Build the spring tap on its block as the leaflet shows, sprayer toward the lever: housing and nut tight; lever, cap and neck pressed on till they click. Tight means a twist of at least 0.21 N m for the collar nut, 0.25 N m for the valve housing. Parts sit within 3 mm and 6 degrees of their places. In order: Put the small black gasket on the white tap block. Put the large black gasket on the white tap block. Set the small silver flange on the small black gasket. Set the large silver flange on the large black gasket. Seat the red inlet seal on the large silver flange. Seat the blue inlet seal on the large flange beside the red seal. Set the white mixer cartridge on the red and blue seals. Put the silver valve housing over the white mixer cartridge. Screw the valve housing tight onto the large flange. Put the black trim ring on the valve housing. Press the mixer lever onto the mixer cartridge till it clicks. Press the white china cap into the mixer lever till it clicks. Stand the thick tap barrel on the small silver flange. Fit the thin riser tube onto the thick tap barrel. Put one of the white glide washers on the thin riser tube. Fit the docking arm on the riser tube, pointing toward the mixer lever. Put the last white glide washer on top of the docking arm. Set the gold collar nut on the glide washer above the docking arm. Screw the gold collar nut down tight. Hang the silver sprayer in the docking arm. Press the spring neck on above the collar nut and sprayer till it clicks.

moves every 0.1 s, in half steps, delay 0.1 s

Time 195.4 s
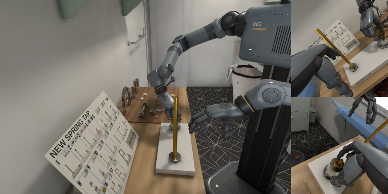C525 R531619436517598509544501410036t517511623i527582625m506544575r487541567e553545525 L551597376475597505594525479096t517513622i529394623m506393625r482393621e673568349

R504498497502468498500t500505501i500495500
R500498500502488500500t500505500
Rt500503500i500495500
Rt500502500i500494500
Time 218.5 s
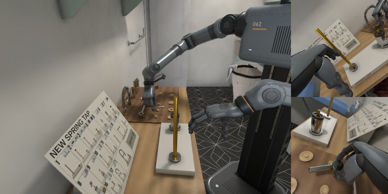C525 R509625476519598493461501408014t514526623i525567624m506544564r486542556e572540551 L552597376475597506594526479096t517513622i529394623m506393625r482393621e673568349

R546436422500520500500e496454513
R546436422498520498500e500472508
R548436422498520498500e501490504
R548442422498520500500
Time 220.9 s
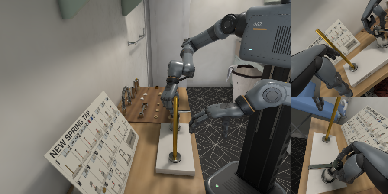C525 R531611437518598488435502424014t516525623i525567624m506545563r486543556e572551545 L552596376475597505594526479096t517513622i529394623m506393625r482393621e673568349

R500526502
Rt504535486i497466484
hold
R500522502
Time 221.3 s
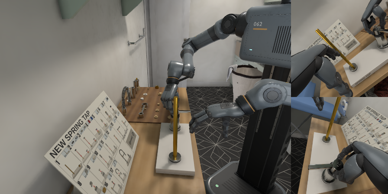C525 R531612437518598487436502424014t515525623i525566624m506545563r486543556e572551545 L552596376475597505594526479096t517513622i529394623m506393625r482393621e673568349

hold
R498514502
R501504504
R501498504
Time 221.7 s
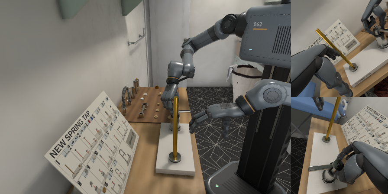C525 R531611437519597488435503424014t513526623i525566624m506545563r486543556e572551545 L552597376475597506594526479096t517513622i529394623m506393625r482393621e673568349

R498490502
hold
hold
hold
R498492502500502502500
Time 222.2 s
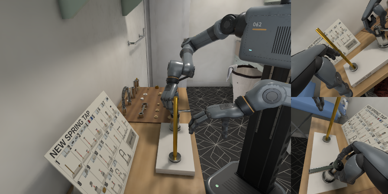C525 R531611437519597488435504424014t512526623i525566624m506545563r486543556e572551545 L552597375475597506594526479096t517513622i529394623m506393625r482393621e673568349

R498494502500504500500
R498496502500506500500
R498496502500506502500
R498498502500506502500t511535486i497466483
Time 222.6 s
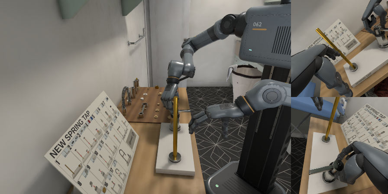C525 R531611437519597488433504426013t511526623i525566624m506545563r486543556e573552545 L552597375475597506594526479096t517513622i529394623m506393625r482393621e673568349

R498498502500506500500
hold
hold
R498500502t508527491i498473489
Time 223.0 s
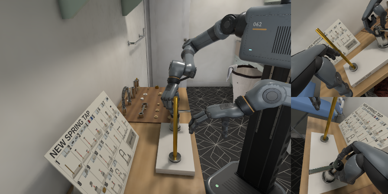C525 R531611437518597487431503428014t512526623i525566624m506545563r486543556e573553545 L552597376475597506594526479096t517513622i529394623m506393625r482393621e673568349

Rt503509498i499490497
Rt500499500i500501500
Rt500499500i500501500
Rt500498500i500501500
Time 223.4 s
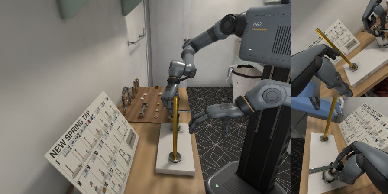C525 R531611437518597487431503428017t512524623i525568625m506545563r486543556e573553545 L552597376475597506594526479096t517513622i529394623m506393625r482393621e673568349

Rt500498500i500501500
Rt501493500i501505500m500500502r500499502
Rt503490500i501512500m500499505r500499505
Rt504492500m500498507r500499505
Ri500505500m500499508r500499505
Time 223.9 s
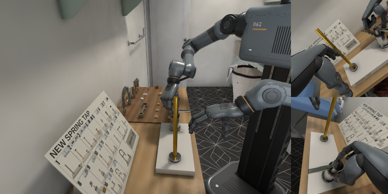C525 R531611437518598487431504428028t513516623i526577625m506544567r487542559e573553545 L552597376475597506594526479096t517513622i529394623m506393625r482393621e673568349

Rt502499501m500500506r500499505
Ri500498500m500501504r500499505
Rr500499504
Rm500500501
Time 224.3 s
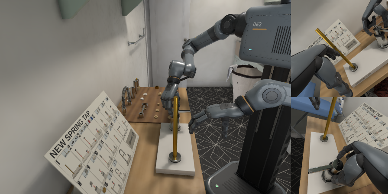C525 R531611437518598487431504428031t516514624i526579625m506544574r487541565e573553545 L552597376475597506594526479096t517513622i529394623m506393625r482393621e673568349

Rm500500501
hold
Rt501500500
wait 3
R488486511
R475476527500504500500t500503500i500497500
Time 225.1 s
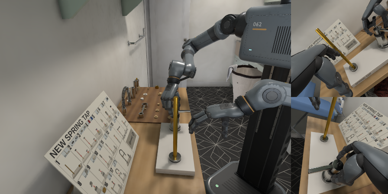C525 R530610438518598487431503428031t517514624i526578625m506544575r487540567e573551545 L552597376475597506594526479096t517513622i529394623m506393625r482393621e673568349

R467484553500514500500t500505500i500495500
R465498574500524500500
R467508584500530502500t500504500i500496500
R470516585500534502500t501514497i499487497m500500497r500500498
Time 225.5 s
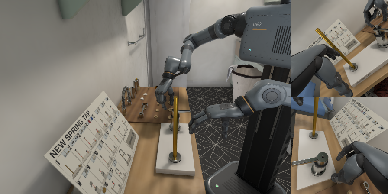C525 R522609453515598484420503440024t517519624i526574625m506544575r487540567e578545553 L552597376475597506594526479096t517513622i529394623m506393625r482393621e673568349

R470520587500536502500t500503500i500497500m500500499r500500499
R470522589500536502500t499498500i500502501m500500501r500500501
R470522589500536500500t499493501m500500502r500500501
R470520587500536500500
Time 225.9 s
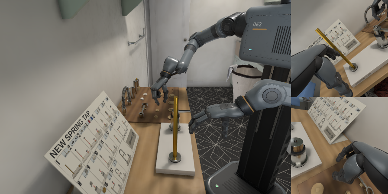C525 R515613473510598480406503465021t517521624i526572625m506544575r487540567e589544559 L552597376475597506594526479096t517513622i529394623m506393625r482393621e673568349

R470520587502536502500e539506513
R470520587502536502500
R470520587500536502500
R470520589500536502500
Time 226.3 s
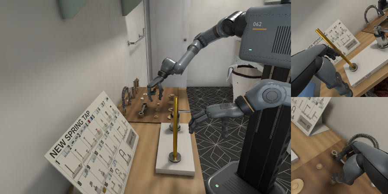C525 R508618492504598479400502492023t516519624i526573625m506544575r487540567e598547561 L552597376475597506594526479096t517513622i529394623m506393625r482393621e673568349

R470520589502536500500
R468520588502536500500
R468520588500536502500e515518495
R470520587500536502500
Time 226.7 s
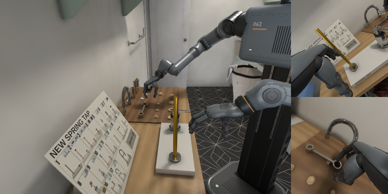C525 R501623512498598479402502520023t516519624i526573625m506544575r487540567e603551561 L552597376475597506594526479096t517513622i529394623m506393625r482393621e673568349

R470518587502536502500
R470518587502536502500
R470518585500536500500
R471516581502534500500e489516488
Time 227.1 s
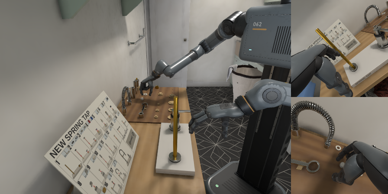C525 R494627532492598481411502546023t516519624i526573625m506544575r487540567e603556558 L552597376475597506594526479096t517513622i529394623m506393625r482393621e673568349

R478514565502526502500e488510490
R484510544502518502500
R492504522500510500500
hold
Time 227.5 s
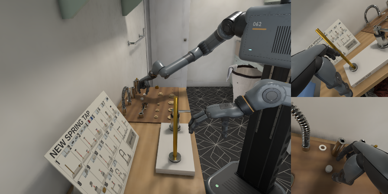C525 R490629542490598483419502559023t516519624i526573625m506544575r487540567e601557556 L552597376475597506594526479096t517513622i529394623m506393625r482393621e673568349

hold
hold
R497522493
R491542485
R488542482
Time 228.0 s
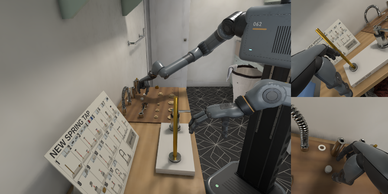C525 R490633541490598483419502559023t516519624i526573625m506544575r487540567e600560554 L552597376475597506594526479096t517513622i529394623m506393625r482393621e673568349

R489536486
R495522493
hold
R502502500
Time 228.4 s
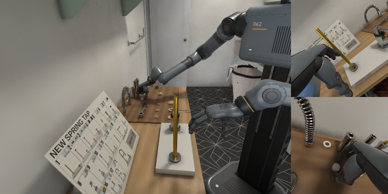C525 R488639539490598483419502558023t516519623i526573625m506544575r487540567e598563551 L552597376475597506594526479096t517513622i529394623m506393625r482393621e673568349

Rt501504500i500496499
Rt500506500i499493499
hold
hold
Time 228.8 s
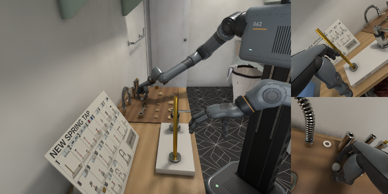C525 R488638538490598483419502558019t516521624i525568625m506544575r487540567e598563551 L552597376475597506594526479096t517513622i529394623m506393625r482393621e673568349

Rt501505500i500497501
Rt501505500i500497501
Rt501506500i500496500
Rt500507500i500500499
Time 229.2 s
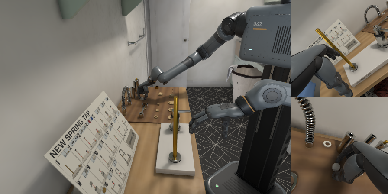C525 R488638538490598483419502558015t517523624i525564625m506544575r487540567e598563551 L552597376475597506594526479096t517513622i529394623m506393625r482393621e673568349

Rt500507500i500501500
Rt500508499
Rt500509499
Rt500509499
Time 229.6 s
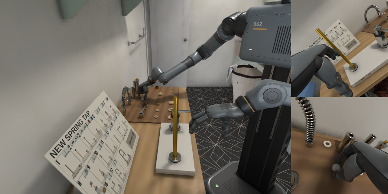C525 R489638538490598483419502558011t516527624i525565625m506544575r487540567e598563551 L552597376475597506594526479096t517513622i529394623m506393625r482393621e673568349

Rt501504499i500498499
Rt501507498i500493498m500500499r500500499
Rt501510497i499489497m500500497r500500497
Rt501513497i499488497
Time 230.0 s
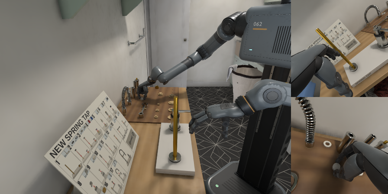C525 R488638538490598483419502558009t516529624i525564625m506544575r487540566e598563551 L552597376475597506594526479096t517513622i529394623m506393625r482393621e673568349

Rt501513496i499490497m500500497r500500497
Rm500500497r500500497
Rm500500497r500500497
Rt503512497m500500497r500500497
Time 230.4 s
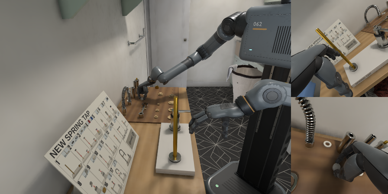C525 R488638538490598483419502558007t515530623i525563625m506544571r487540562e598563551 L552597376475597506594526479096t517513622i529394623m506393625r482393621e673568349

hold
Rm500500497r500501497
hold
hold
R503484495502498500500m500500497r500501498
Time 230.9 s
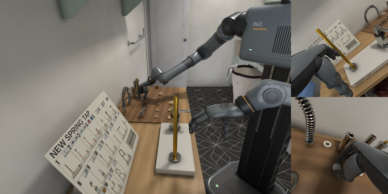C525 R488638538489598483419502558007t515530623i525563625m506544567r487541558e598563551 L552597376475597506594526479096t517513622i529394623m506393625r482393621e673568349

R507468484502494500500
R516460458500484500500t503508498i500493498r500501499
R529460429500472500500t503505499i500495499e515472526
R535462416500466500500t503506499m500500501r500500502e513468526
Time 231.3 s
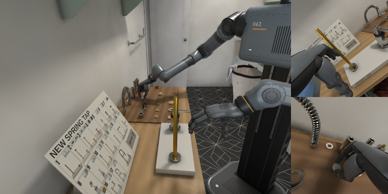C525 R491632532491598482414501551007t516530623i525563625m506544564r486542557e601559555 L551597376475597506594525479096t517513622i529394623m506393625r482393621e673568349

R536464414500466500500t502507499i499493498m500500502e510470522
R536464414500466500500t501508498i499492497m500500501r500500501
R536462412498464500500t501509498i499490497m500501500r500500499
R536462412498464498500t501510497m500501499
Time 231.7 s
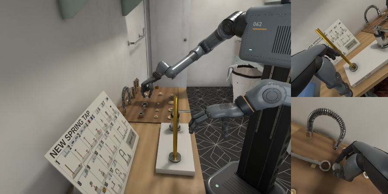C525 R499623513495598481404500527008t516530624i525563625m506544565r487542558e602553559 L552597376475597506594526479096t517513622i529394623m506393625r482393621e673568349

R536460412500464498500t502512497i499489497m500501498
R536462414500464498500e480470510
R536464414500464500500t503511497r500501499e475468509
R536462412500466500500
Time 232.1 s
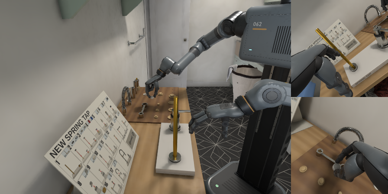C525 R507615493501598480400501500007t515531624i525563625m506545564r487542557e598547561 L552597376475597506594526479096t517513622i529394623m506393625r482393621e673568349

R536462412500466498500t503509498i499491497
R534460414498464498500t503510497i499490496
R536462414498464498500t503511497i499489496
R536466414500466500500
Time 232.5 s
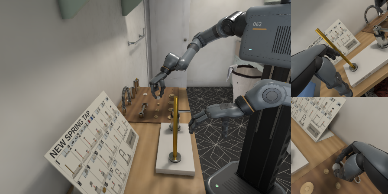C525 R515606474506598481404501473007t516531624i525563625m506545563r486543556e590543560 L552597376475597506594526479096t517513622i529394623m506393625r482393621e673568349

R536470412500466500500
R536478412500466498500
R534488412500466498500
R534496412498466498500
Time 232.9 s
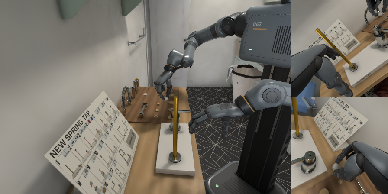C525 R524600454511598484414501449007t516530624i525563625m506545563r486543556e579544554 L552597376475597505594526479096t517513622i529394623m506393625r482393621e673568349

R531504419498468500500
R525512438500476500500
R515516460500486498500
R506510480498492500500t503510498i499491498
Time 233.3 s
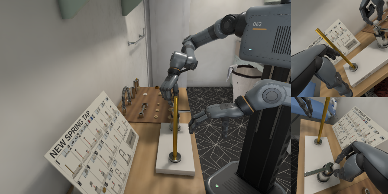C525 R530602438515598487427502432007t516530624i525563625m506545563r486543556e573549546 L552597376475597505594526479096t517513622i529394623m506393625r482393621e673568349

R503502495498498500500t503506499i499494499
Rt503505499i499495499m500499502r500499502
Rm500499503
Rr500499503
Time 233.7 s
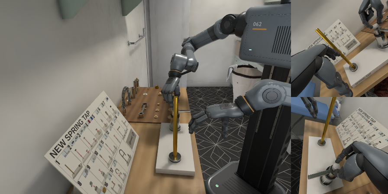C525 R531603437515598486428501430008t517530624i525564625m506545564r486543557e573550546 L552597376475597506594526479096t517513622i529394623m506393625r482393621e673568349

R500500502m500500502
R503498506
hold
hold
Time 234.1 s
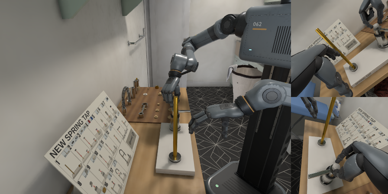C525 R531602438515598486428501430008t517530624i525564625m506544567r487542559e573549547 L552597376475597506594526479096t517513622i529394623m506393625r482393621e673568349

hold
hold
R500506500498500500500t501508498i499493497
R500514500i499492497m500500499r500500499
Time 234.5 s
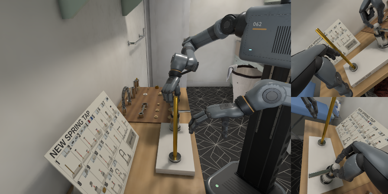C525 R531603438515598486428501430008t517530624i525563625m506544567r487542559e573550547 L552597376475597506594526479096t517513622i529394623m506393625r482393621e673568349

R500516500498500500500
R500514500m500500498r500500498
R500514500
R500516502t502510498i499491498
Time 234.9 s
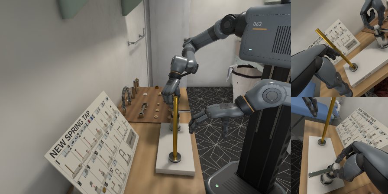C525 R531605437514598484428499430008t516529624i525563624m506544565r487542558e574551547 L552596376475597505594526479096t517513622i529394623m506393625r482393621e673568349

R500516502t502512497i499490497m500500499r500501499
Rt502514496i499488496
Rt503515496i499487496
Rt503517495i499486495m500501499
R500512502i499485495
R500506502
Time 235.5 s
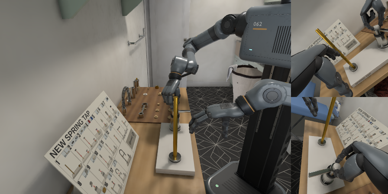C525 R531605437514598484428499430008t516530624i525563624m506545564r486543557e574551547 L552597376475597506594526479096t517513622i529394623m506393625r482393621e673568349

R500502502t503517495
R500496500
R500492500
Rt503514497i499487496
